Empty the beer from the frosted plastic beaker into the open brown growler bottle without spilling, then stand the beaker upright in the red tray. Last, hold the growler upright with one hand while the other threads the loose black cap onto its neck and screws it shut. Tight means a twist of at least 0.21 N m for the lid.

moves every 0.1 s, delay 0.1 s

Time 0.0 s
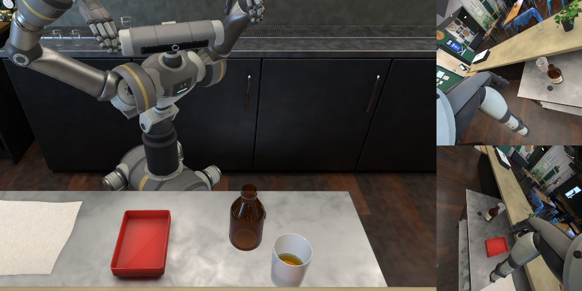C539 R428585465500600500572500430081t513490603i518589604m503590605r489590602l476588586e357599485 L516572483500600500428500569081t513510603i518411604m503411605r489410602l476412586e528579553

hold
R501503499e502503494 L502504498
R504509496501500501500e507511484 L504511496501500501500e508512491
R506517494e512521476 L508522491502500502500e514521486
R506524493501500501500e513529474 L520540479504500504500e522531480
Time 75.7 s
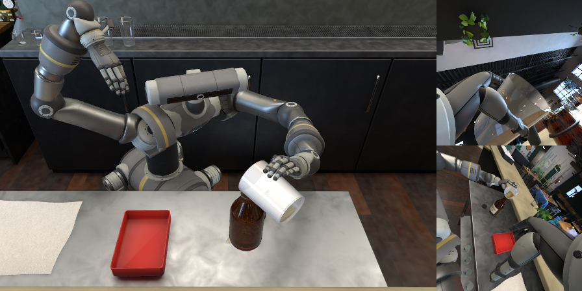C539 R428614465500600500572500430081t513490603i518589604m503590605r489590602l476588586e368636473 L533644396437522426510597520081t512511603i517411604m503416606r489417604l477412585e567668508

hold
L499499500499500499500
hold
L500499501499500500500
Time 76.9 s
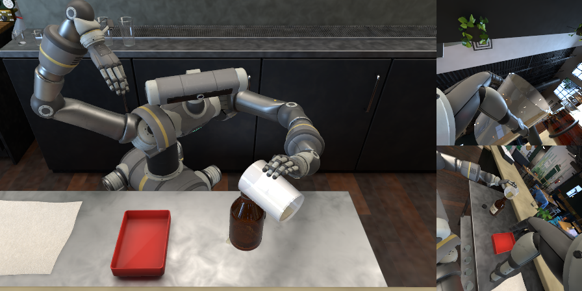C539 R428614465500600500572500430081t513490603i518589604m503590605r489590602l476588586e368636473 L532644396437521425511598518081t512511603i517411604m503416606r489417604l477412585e567669508

L499500500499500499500
L500499501499500499500
L500499501499500499500
L500499501499500499500
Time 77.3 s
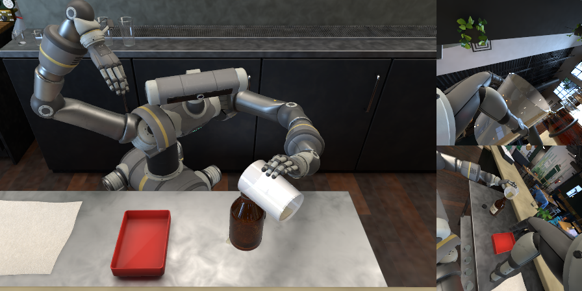C539 R428614465500600500572500430081t513490603i518589604m503590605r489590602l476588586e368636473 L532644396437521425513598517081t512511603i517411604m503416606r489417604l477412585e567669508

L499500500498500499500
L499500500498500499500
L499500501499500499500
L500499501499500499500
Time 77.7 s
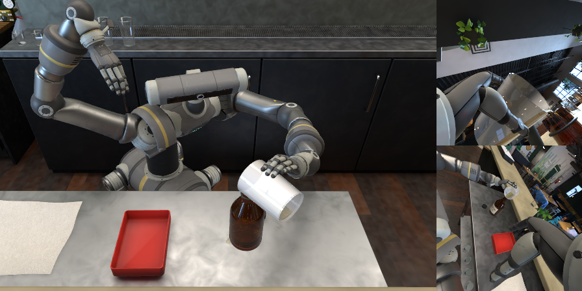C539 R428614465500600500572500430081t513490603i518589604m503590605r489590602l476588586e368636473 L532644397438520425514598515081t512511603i517411604m503416606r489417604l477412585e567669508

L500498501498500499500
L499499501498500498500
L499500501
L499499501498500499500
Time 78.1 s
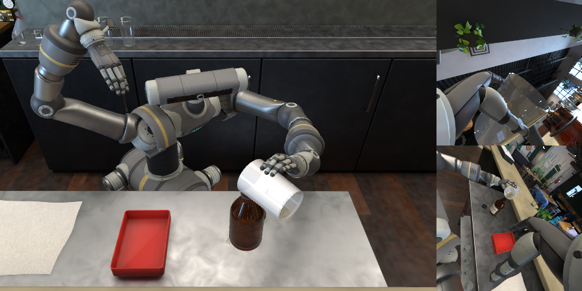C539 R428614465500600500572500430081t513490603i518589604m503590605r489590602l476588586e368636473 L532644397438520424517598512081t512511603i517411604m503416606r489417604l477412585e567669508

L499498501497500498500t499472504r500502500
L499499501498500498500
L499498502497500497500
L498498502496500496500
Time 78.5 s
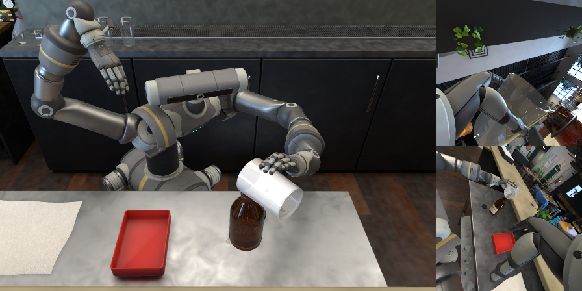C539 R428614465500600500572500430081t513490603i518589604m503590605r489590602l476588586e368636473 L531643397439519424519598509081t512511603i517411604m503416606r489417604l477412585e567669508

L498498502496500497500e499495500
L498498502495500497500
L498498503494500495500e499493500
L497498504493500494500
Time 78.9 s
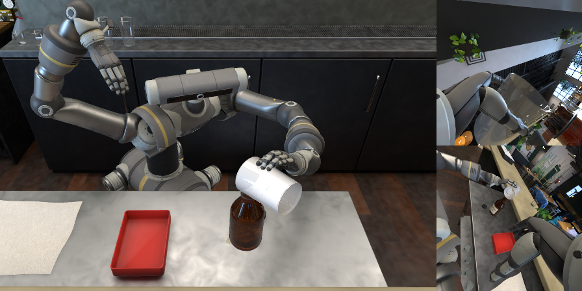C539 R428614465500600500572500430081t513490603i518589604m503590605r489590602l476588586e368636473 L530642398440517422525597502081t512511603i517411604m503416606r489417604l477412585e566668508

L497497504492500493500
L496497504493500494500
L497498503495500496500
L499499502497500497500
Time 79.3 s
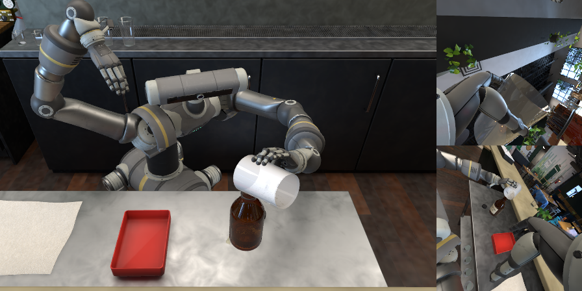C539 R428614465500600500572500430081t513490603i518589604m503590605r489590602l476588586e368636473 L529641400441515420534594492081t512511603i517411604m503416606r489417604l477412585e566666508

L500500501498500498500
hold
hold
hold
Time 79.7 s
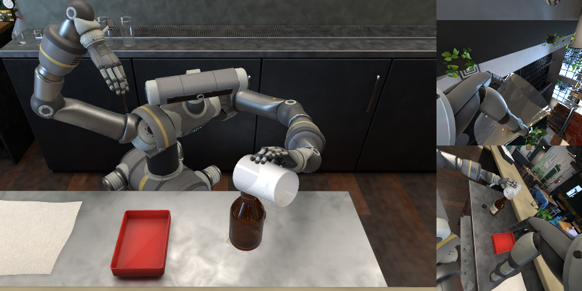C539 R428614465500600500572500430081t513490603i518589604m503590605r489590602l476588586e368636473 L529641400442515420536593490081t512511603i517411604m503416606r489417604l477412585e566666508

hold
hold
hold
hold
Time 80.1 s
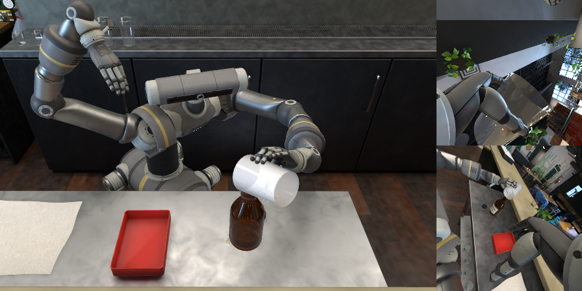C539 R428614465500600500572500430081t513490603i518589604m503590605r489590602l476588586e368636473 L529641400442515420536593490081t512511603i517411604m503416606r489417604l477412585e566666508

hold
hold
hold
hold
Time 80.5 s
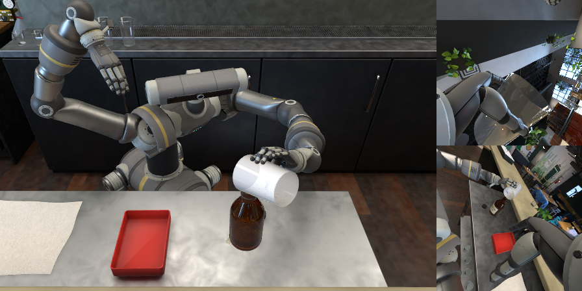C539 R428614465500600500572500430081t513490603i518589604m503590605r489590602l476588586e368636473 L529641400442515420536593490081t512511603i517411604m503416606r489417604l477412585e566666508

hold
hold
hold
hold
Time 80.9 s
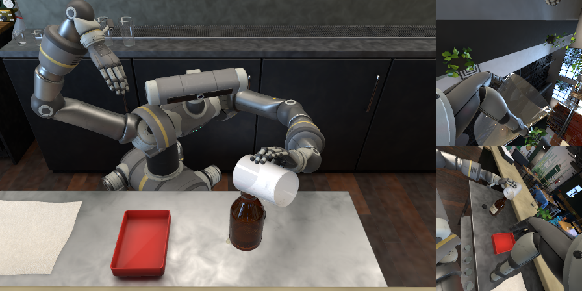C539 R428614465500600500572500430081t513490603i518589604m503590605r489590602l476588586e368636473 L529641400442515420536593490081t512511603i517411604m503416606r489417604l477412585e566666508

hold
hold
hold
hold
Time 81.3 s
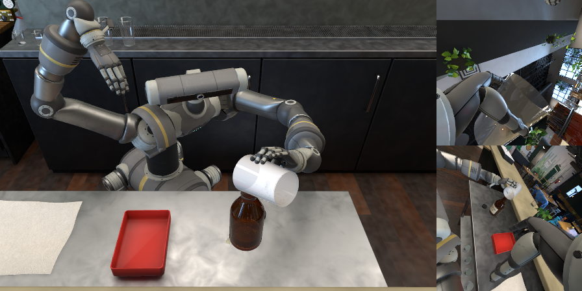C539 R428614465500600500572500430081t513490603i518589604m503590605r489590602l476588586e368636473 L529641400442515420536593490081t512511603i517411604m503416606r489417604l477412585e566666508

hold
hold
hold
hold
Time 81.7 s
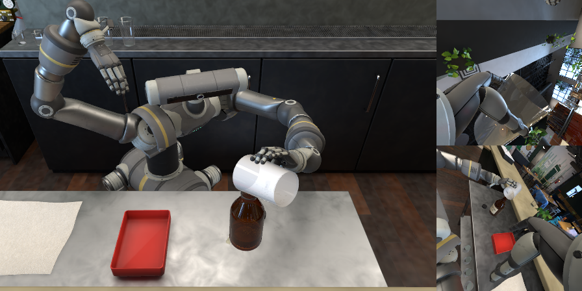C539 R428614465500600500572500430081t513490603i518589604m503590605r489590602l476588586e368636473 L529641400442515420536593490081t512511603i517411604m503416606r489417604l477412585e566666508

L501498499502500502500
L502497497505500504500
L504493495509500508500
L504488494513500511500
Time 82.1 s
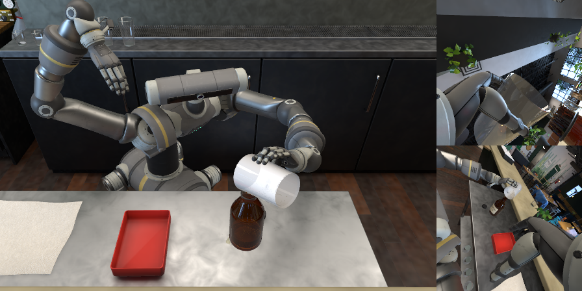C539 R428614465500600500572500430081t513490603i518589604m503590605r489590602l476588586e368636473 L529640399441516421532595495081t512511603i517411604m503416606r489417604l477412585e566666508

L503481496514500512500
L501473498514500512500
L497464502514500512500
L491460506514500511500
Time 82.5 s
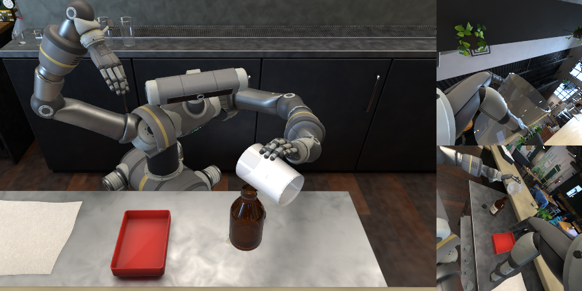C539 R428614465500600500572500430081t513490603i518589604m503590605r489590602l476588586e368636473 L530630398437521425513598516081t512511603i517411604m503416606r489417604l477412585e565660508

L484469506515501511500
L478484504515502511500
L473501501515502511500
L469512499516502510500
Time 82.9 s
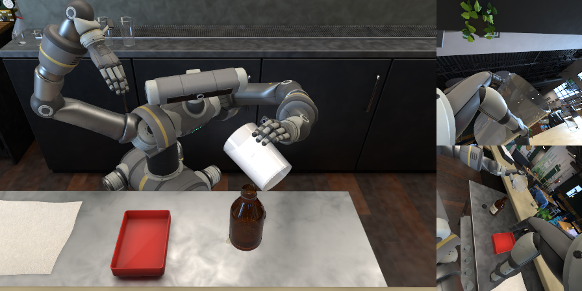C539 R428614465500600500572500430081t513490603i518589604m503590605r489590602l476588586e368636473 L522620400431525432496593538081t512511603i517411604m503416606r489417604l477412585e563649512

L467518499516503510500
L465520499515503510500
L466522498515503510500
L466523498515503509500
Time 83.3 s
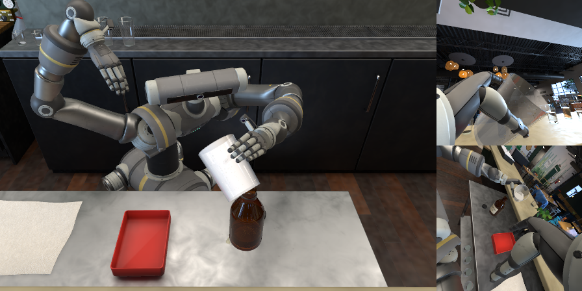C539 R428614465500600500572500430081t513490603i518589604m503590605r489590602l476588586e368636473 L507628399424528441484579559081t512511603i517411604m503416606r489416604l477412585e563650510

L466522499515503509500
L465522499515503510500
L466522498516503510500
L466522497516503510500
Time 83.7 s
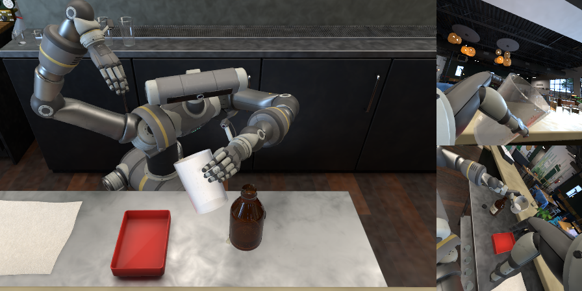C539 R428614465500600500572500430081t513490603i518589604m503590605r489590602l476588586e368636473 L491639398417528452476560576081t512511603i517411604m503416606r489416604l477412585e560658504

L466522499515503510500e486516484
L466523499515503510500e485509487
L466522498515503510500m500513500r501504501e483504487
L465523498516504510500e482501488
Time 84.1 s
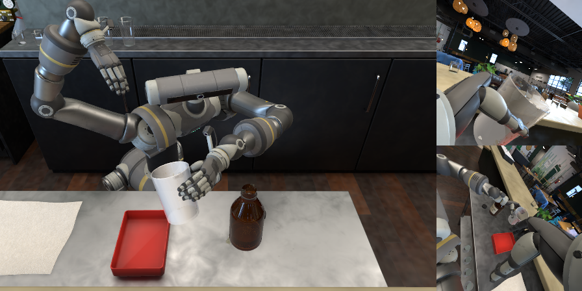C539 R428614465500600500572500430081t513490603i518589604m503590605r489590602l476588586e368636473 L476648398411524462472536589081t512511603i517411604m503416606r489416604l477412585e554665497

L466525498516503510500e482501488
L467526498514503509500r500503500e481506488
L470528498511502507500e483513489
L475529499508501505500e486519490
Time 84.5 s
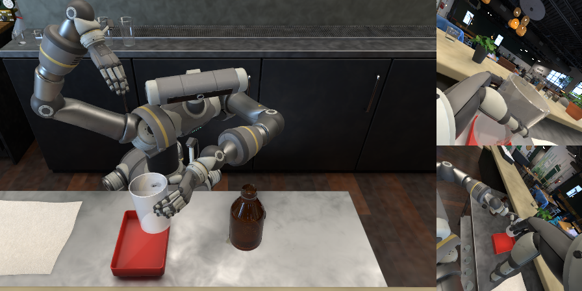C539 R428614465500600500572500430081t513490603i518589604m503590605r489590602l476588586e368636473 L461659396406518471473511596081t512511603i517411604m503416606r490417604l477412585e546666491

L481528499
L486525499502501501500
L490518500
L494511501
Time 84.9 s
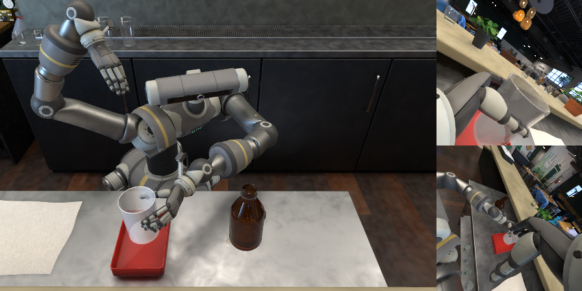C539 R428614465500600500572500430081t513490603i518589604m503590605r489590602l476588586e368636473 L453671396405516474474504596081t511511603i517411604m503416606r489416603l477412585e541676488

L498505500
hold
Lt501472504r500504501
hold
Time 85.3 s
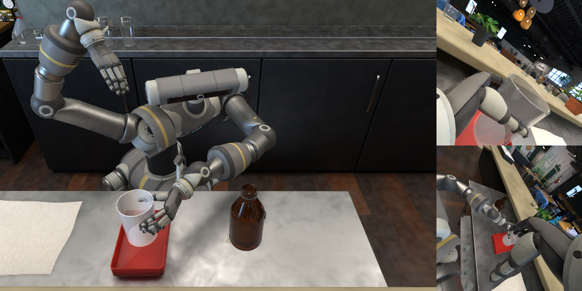C539 R428614465500600500572500430081t513490603i518589604m503590605r489590602l476588586e368636473 L452673396405516474474504596081t512511603i517411604m503416606r489417603l477412585e540679487

L500501500
L500504500
L500508501
L500514501501499501500
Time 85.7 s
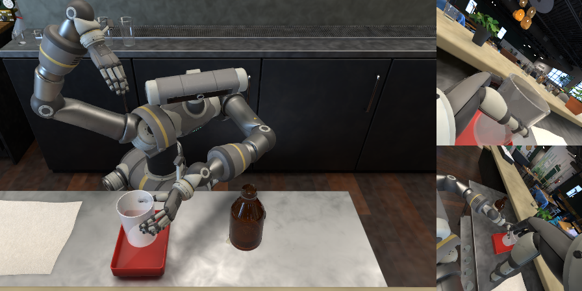C539 R428614465500600500572500430081t513490603i518589604m503590605r489590602l476588586e368636473 L452674396405516474474504596081t512511603i517411604m503416606r489417604l477412585e540680487

L500518501
L500518501
L500516500500500501500
L500513500
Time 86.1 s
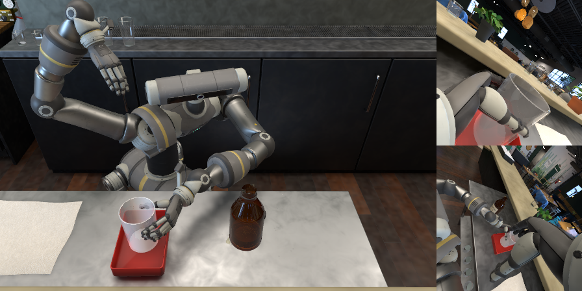C539 R428614465500600500572500430081t513490603i518589604m503590605r489590602l476588586e368636473 L452682396405515473473503596081t512511603i517411604m503416606r489417604l477412585e540688487

L500510500
L500506500
L500504500
hold
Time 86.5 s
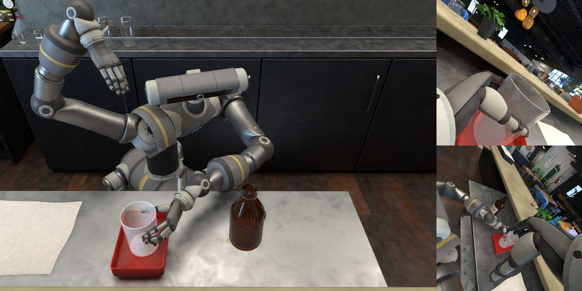C539 R428614465500600500572500430081t513490603i518589604m503590605r489590602l476588586e368636473 L452686396405514473473503596081t512511603i517411604m503416606r489417604l477412585e539692488

hold
hold
hold
hold
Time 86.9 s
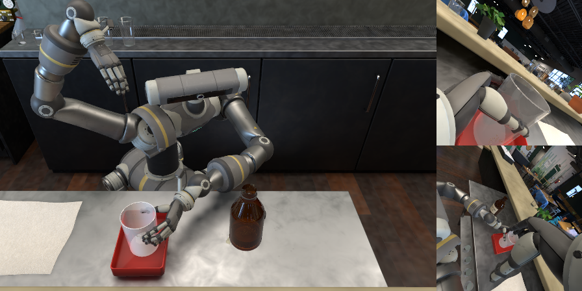C539 R428614465500600500572500430081t513490603i518589604m503590605r489590602l476588586e368636473 L452686396405514473473503596081t512511603i517411604m503416606r489417604l477412585e539693488

Lt500478504i500507502m500511500r500502500
Lt500492502i500503501m500504500r500501500
Lt500501500i500501500m500499500r500499500
Li500499500l500499499
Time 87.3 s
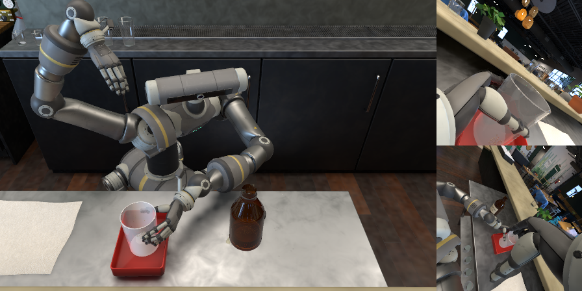C539 R428614465500600500572500430081t513490603i518589604m503590605r489590602l476588586e368636473 L452686396405514473473503596081t513512603i518410604m503415606r489417603l477412585e539693488

Lm500499500r500499500
Lt500499500i500498499m500498500r500498500l500498499
Lt499501499i500496498m500497500r500497499l500497498
Lt499505496i500493495m500491496r500491496l500494495
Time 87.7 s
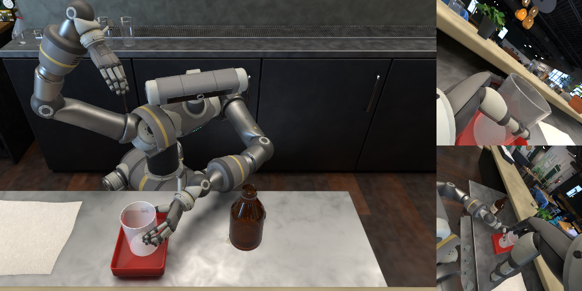C539 R428614465500600500572500430081t513490603i518589604m503590605r489590602l476588586e368636473 L452686396405514473473503596081t513514602i518410604m503413606r489415604l476410584e539693488

Lt499509494i500487491m500488493r500488494l500493494
Lt500511493i500486490m500486491r500487493l499490491
Lt501510493m500488492r500487492l498489489
Lt501505496i500496497m500492495l498492492
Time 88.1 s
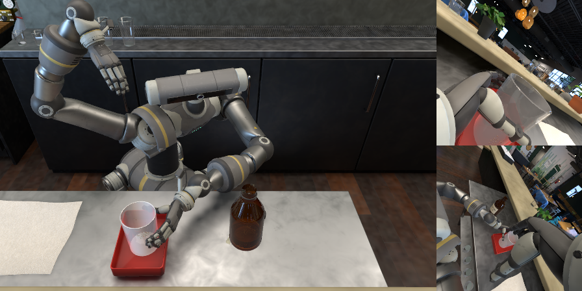C539 R428614465500600500572500430081t513490603i518589604m503590605r489590602l476588586e368636473 L452686396405514473473503596081t512524595i518396595m503399598r489401597l477403579e539693488

Lm500496497r500494496
Ll500499499
L501500500
L504499501
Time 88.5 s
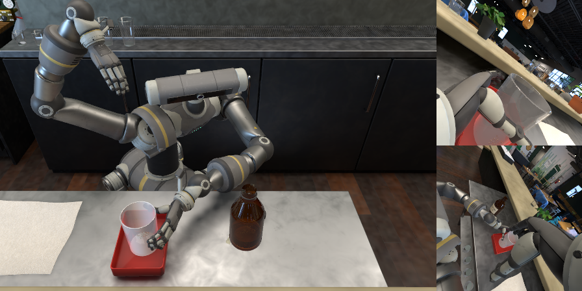C539 R428614465500600500572500430081t513490603i518589604m503590605r489590602l476588586e368636473 L452686396405514473473503596081t513528592i518394593m503394594r489393592l475397573e539693488

L509498503
L518496505
L525494506
L529489507
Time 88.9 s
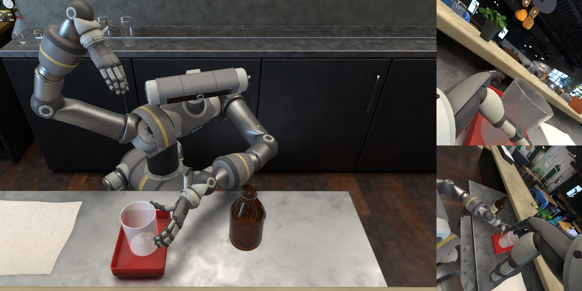C539 R428614465500600500572500430081t513490603i518589604m503590605r489590602l476588586e368636473 L458685398405514473473503596081t513528592i518394593m503393594r489393591l475398573e543691490

L530484508e526475513
L524484507
L516487504
L507494501501500500500
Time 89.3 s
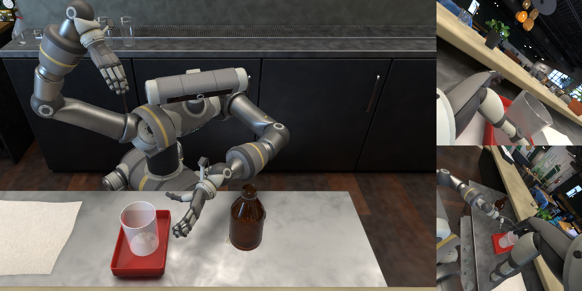C539 R428614465500600500572500430081t513490603i518589604m503590605r489590602l476588586e368636473 L469678401405514473473503596081t513528592i518394593m503393594r489393591l475398573e553683495

L503498500
hold
hold
L499499500
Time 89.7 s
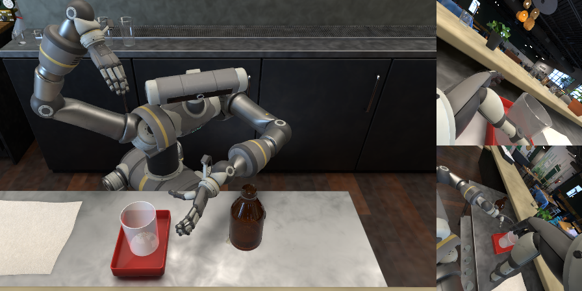C539 R428614465500600500572500430081t513490603i518589604m503590605r489590602l476588586e368636473 L470677402405514473473502596081t513528592i518394593m503393594r489393591l475398573e555680496

R498496502499500499500e498497502 L499494501499500499500e498499501
R496489504e496491502 L498485502e495493504
R495481506499500499500e495482499 L497477503499500499500e492483507
R496475505499500499500e496476497 L497473502499500499500e489474509
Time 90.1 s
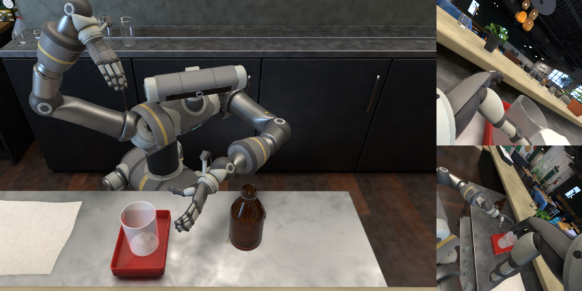C539 R427611466501600499572499430081t513490603i518589604m503590605r489590602l476588586e367634473 L470672402405515473473504596081t513528592i518394593m503393594r489393591l475398573e554678497

R498474502e496474498 L499473501e489468510
R499477500e495475499 L500477501e489463511
R500479500500500500500e494476501 L499480501e487455511
R500480500e493477502 L498481500e482442511
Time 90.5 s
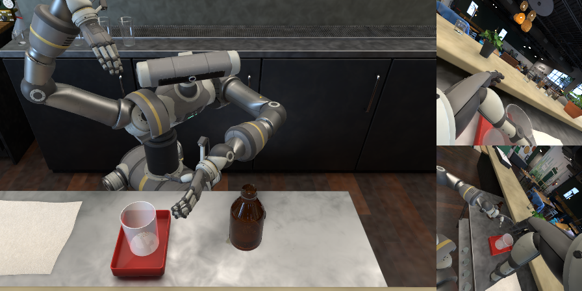C539 R425599467502600499572498430081t513490603i518589604m503590605r489590602l476588586e365623473 L469661403405516472473505596081t513528592i518394593m503393594r489393591l475398573e549664501

R501480499e494476503 L500480499e475429512
R502481498e494476503 L503482498e472436511
R503483497e494477502 L504484498e473454509
R504486495501500501500e494478501 L503489498501500501500e476471507
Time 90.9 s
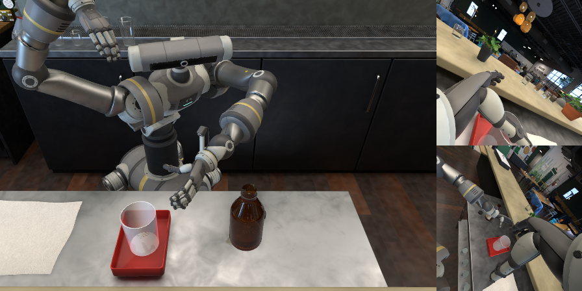C539 R426591467502600499572498430081t513490603i518589604m503590605r489590602l476588586e363612474 L469652403405516472473505596081t513528592i518394593m503393594r489393591l475398573e539636506

R505492494e495482498 L503497497502500501500e480485504
R505498495501500501500e499492496 L502503497502500501500
R503501497
R502501498 L501502498
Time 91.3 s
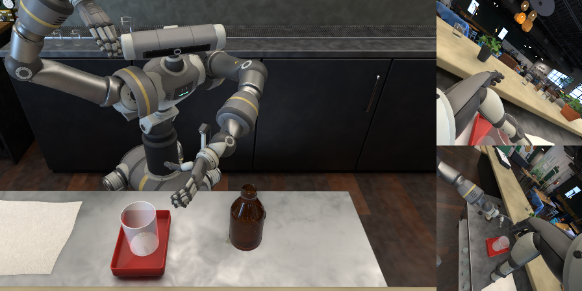C539 R427588465500600500572500430081t513490603i518589604m503590605r489590602l476588586e361605474 L470651402405515473473502596081t513528592i518394593m503393594r489393591l475398573e530628507

L500497500
hold
hold
Rr500496501
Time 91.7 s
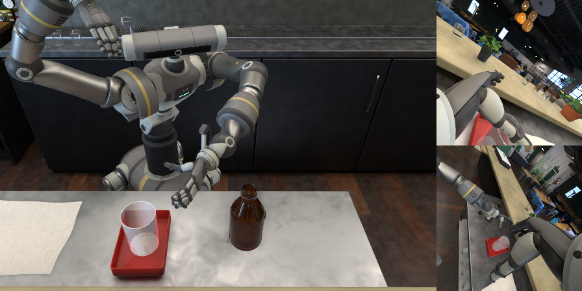C539 R427588465500600500572500430081t513490603i518589604m503590605r489590602l476588586e361605473 L470651402405515473473503596081t513528592i518394593m503393594r489393591l475398573e531629507

R501500499i501500500m501500500r500476499l501487505
Ri502500500r501450481l504461502
Rm502500500r502452459l506448481
Rr502473457l505462461
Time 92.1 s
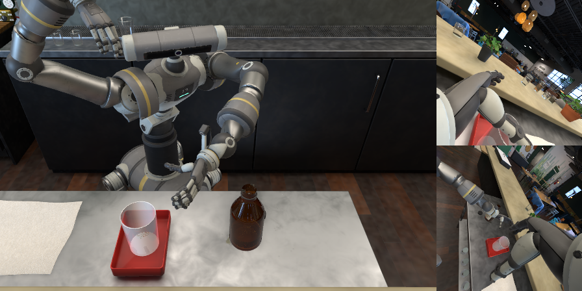C539 R428588465500600500572500430081t513490603i519589604m504590605r490549592l479559591e361605473 L470651402405515473473502596081t513528592i518394593m503393594r489393591l475398573e531629507

Rr501494474l502485465
Rl500499484
Rl500501496
Rr500500499l500501498
